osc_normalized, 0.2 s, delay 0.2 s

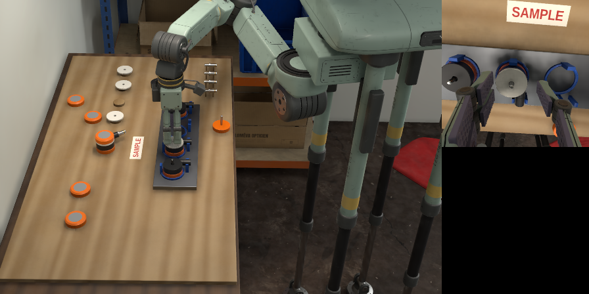R 548 -48 894, 0 0 -100, -12 -99 0, 57. Base. Camera 718 1360 1932, -17 -77 -61, -98 19 2

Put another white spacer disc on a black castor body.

[0.162, -0.227, 0.007, 0.000, 0.000, 0.000, 0.04, 0.000, 0.000, 0.000]
